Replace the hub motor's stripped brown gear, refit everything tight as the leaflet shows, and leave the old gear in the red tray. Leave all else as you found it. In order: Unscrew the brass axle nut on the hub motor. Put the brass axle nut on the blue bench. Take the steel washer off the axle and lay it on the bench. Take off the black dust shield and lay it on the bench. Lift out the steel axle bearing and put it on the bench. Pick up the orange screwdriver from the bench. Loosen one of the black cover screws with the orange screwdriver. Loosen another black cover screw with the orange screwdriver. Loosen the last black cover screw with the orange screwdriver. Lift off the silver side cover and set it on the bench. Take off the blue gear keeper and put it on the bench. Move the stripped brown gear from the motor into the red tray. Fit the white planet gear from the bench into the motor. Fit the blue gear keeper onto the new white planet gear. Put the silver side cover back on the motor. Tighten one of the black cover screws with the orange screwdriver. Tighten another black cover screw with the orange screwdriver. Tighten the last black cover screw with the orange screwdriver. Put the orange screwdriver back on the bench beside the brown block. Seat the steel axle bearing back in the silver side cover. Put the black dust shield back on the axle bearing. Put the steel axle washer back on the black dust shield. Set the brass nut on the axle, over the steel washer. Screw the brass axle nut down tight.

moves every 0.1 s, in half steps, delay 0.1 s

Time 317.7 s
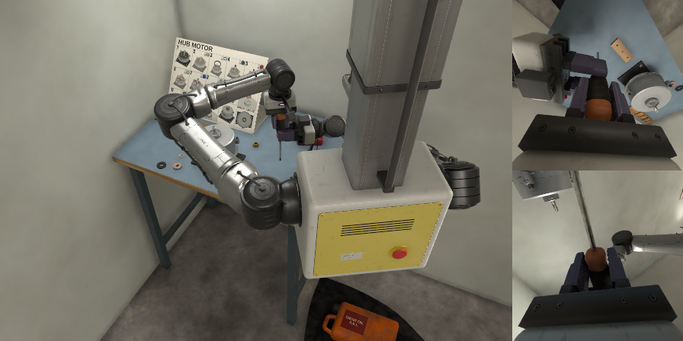C544 R509728534400500490510500400031e629751514 L511721534500600500401500490029e437685501

hold
L500500500
hold
hold
R500500500500500500525
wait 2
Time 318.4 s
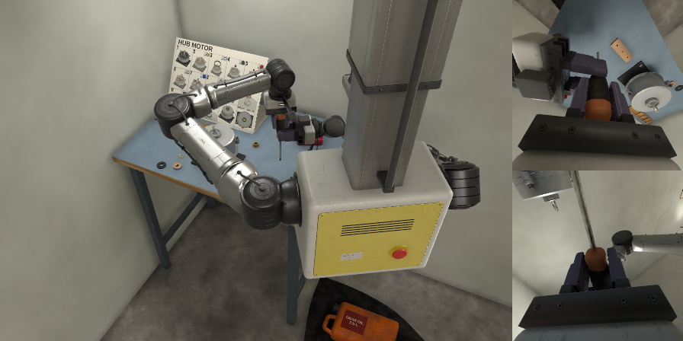C544 R509728534400500490510500400031e629751514 L511721534500600499401500490029e437685501

hold
hold
hold
hold
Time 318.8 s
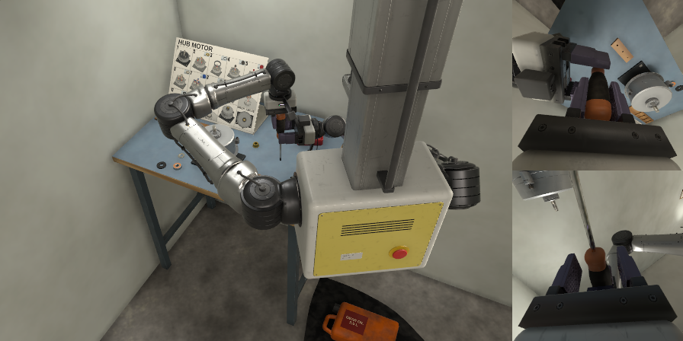C544 R508728533400500490510500400056e629751514 L511721534500600500401500490029e437685501

hold
R514500502
R538500505
R558500507
R564502507
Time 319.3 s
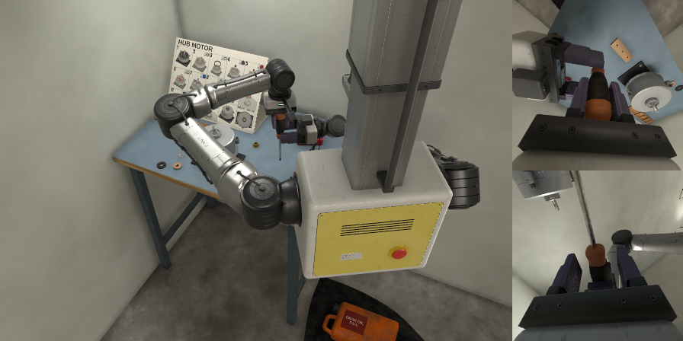C544 R513728534400500491509500400056e635752512 L511721534500600500401500490029e437685501

R563500508
R561500507
R548500506e540500483
R526500502e521498492
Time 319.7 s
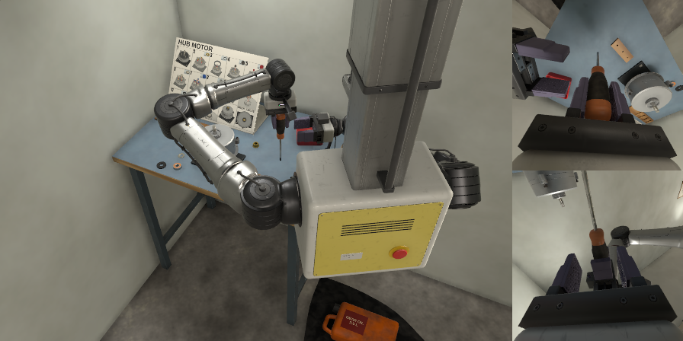C544 R527728536400500491509500400056e644753508 L511721534500600500401500490029e437685501

Re506498500
hold
hold
hold
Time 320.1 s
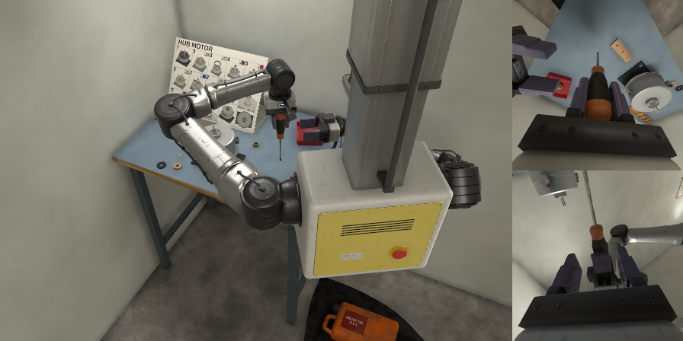C544 R528728536400500490510500400056e645753508 L511721534500600500401500490029e437685501

hold
L501498499
hold
hold
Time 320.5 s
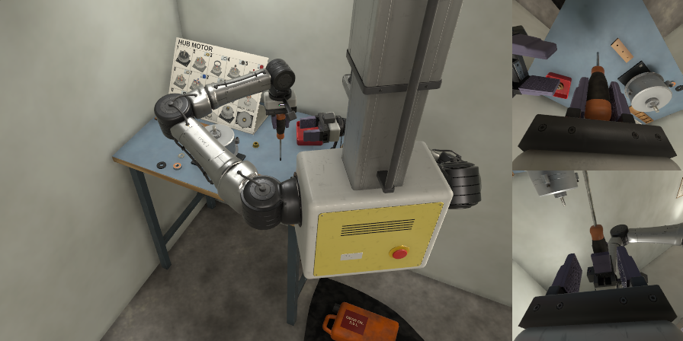C544 R528728536400500490510500400056e645753508 L511721534500600500401500490029e437685501

hold
L490496502500478500500
L475492504500454500500e485484484
L448484507500432500500e467484468
